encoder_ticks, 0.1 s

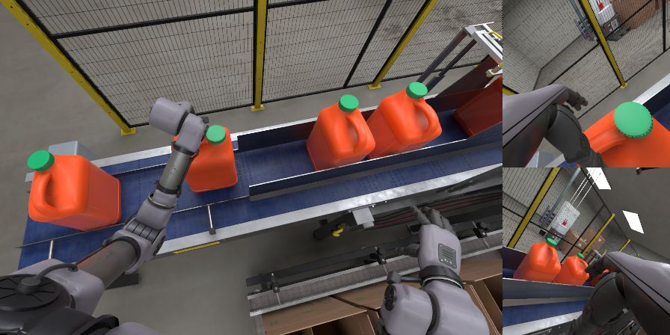R joints -10 13 136 4 -63 11, 460 -302 922, 43 0 -90, 90 0 43, 96, tips 15 -12 123, 26 105 124, 5 106 125, -16 106 122, -40 102 103. L joints 14 14 109 -8 -92 34, 512 396 875, 0 0 -100, -80 -60 0, 96, tips 15 12 123, 26 -104 125, 5 -106 125, -16 -103 122, -39 -97 105. Torso joints 797. Base. Head 26 66. Camera 214 26 1497, 37 18 -91, 43 -90 0
1929,2197,3594,2098,1334,2168,96,15,-12,123,26,105,124,5,106,125,-16,106,122,-40,102,103,2204,2202,3283,1957,1002,2440,96,15,12,123,26,-104,125,5,-106,125,-16,-103,122,-39,-97,105,797,0,0,2048,2341,2798

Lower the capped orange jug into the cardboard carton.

1929,2197,3594,2098,1334,2167,96,15,-12,123,26,105,124,5,106,125,-16,106,122,-40,102,103,2201,2201,3278,1955,1009,2442,85,15,4,124,25,-92,126,5,-97,125,-15,-93,121,-36,-85,109,797,0,0,2048,2342,2798
